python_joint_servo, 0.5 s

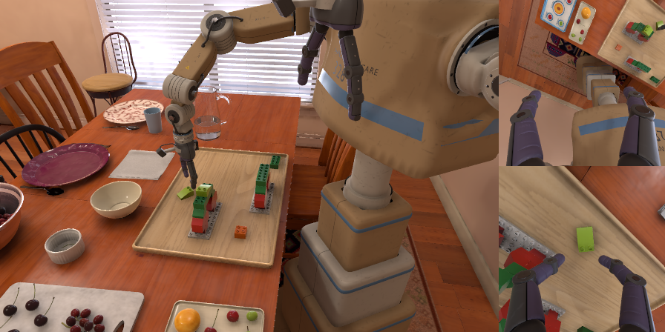R joints 84 26 -128 67 -50 10 -141, 440 -320 71, -1 0 -100, 12 -99 0, 53, tips 0 -35 146, 0 35 147. L joints 167 15 -127 114 -47 62 -81, 280 163 513, 0 0 -100, 0 -100 0, 126, tips 0 75 146, 0 -74 147. Torso joints 575. Base. Camera 551 576 695, -28 -79 -55, -94 34 -1
right.servo_j([1.475, 0.458, -2.231, 1.176, -0.874, 0.166, -2.456])
right.gripper.move(0.053)
right.move_thumb(0.000, -0.035, 0.146)
right.move_index(0.000, 0.035, 0.147)
left.servo_j([2.922, 0.266, -2.216, 1.987, -0.816, 1.090, -1.420])
left.gripper.move(0.126)
left.move_thumb(0.000, 0.075, 0.146)
left.move_index(0.000, -0.074, 0.147)
torso.move(0.575)
base.move(0.000, 0.000, 0.000)

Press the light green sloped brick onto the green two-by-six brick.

right.servo_j([1.426, 0.394, -2.292, 1.019, -0.805, 0.244, -2.630])
right.gripper.move(0.054)
left.servo_j([2.922, 0.267, -2.216, 1.988, -0.816, 1.090, -1.419])
